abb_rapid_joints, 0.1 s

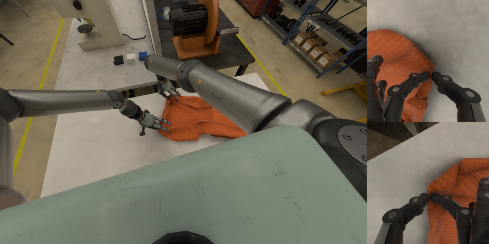R joints 78 -14 -140 21 -59 36 -108, 666 -63 52, -1 -3 -100, -38 -92 3, 0, tips 0 -6 145, 23 87 141, 0 11 146, -23 78 145. L joints 86 27 -126 96 -35 9 46, 450 46 47, -15 -39 -91, 34 84 -42, 0, tips 0 15 145, 23 -78 145, 0 -4 146, -23 -78 145. Torso joints 853. Base. Camera 117 -17 739, 42 -13 -90, -29 -96 0
T_ROB_R: MoveAbsJ [78.0,-13.8,-139.8,20.6,-58.6,35.9,-107.8], vmax, fine, tool0;
T_ROB_R: g_MoveTo 0.0;
T_ROB_R: Set_thumb [0.0,-6.1,145.0];
T_ROB_R: Set_index [23.0,86.9,141.4];
T_ROB_R: Set_middle [0.0,11.2,146.4];
T_ROB_R: Set_ring [-23.0,77.7,145.3];
T_ROB_L: MoveAbsJ [85.7,26.5,-125.7,96.1,-34.6,9.4,46.3], vmax, fine, tool0;
T_ROB_L: g_MoveTo 0.4;
T_ROB_L: Set_thumb [0.0,14.5,144.5];
T_ROB_L: Set_index [23.0,-77.7,145.0];
T_ROB_L: Set_middle [0.0,-3.6,146.4];
T_ROB_L: Set_ring [-23.0,-77.5,145.4];
Set_torso [853.0];
Set_base [0.0,0.0,0.0];

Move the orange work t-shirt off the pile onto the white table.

T_ROB_R: Set_thumb [0.0,12.8,134.1];
T_ROB_R: Set_index [23.0,89.9,139.4];
T_ROB_R: Set_middle [0.0,-17.9,130.8];
T_ROB_R: Set_ring [-23.0,77.6,145.4];
T_ROB_L: MoveAbsJ [85.7,26.8,-125.8,96.0,-34.5,9.5,46.0], vmax, fine, tool0;
T_ROB_L: g_MoveTo 0.0;
T_ROB_L: Set_thumb [0.0,6.2,141.4];
T_ROB_L: Set_index [23.0,-77.4,145.2];
T_ROB_L: Set_middle [0.0,8.7,139.8];
T_ROB_L: Set_ring [-23.0,-78.1,144.9];
Set_base [0.0,0.1,0.0];
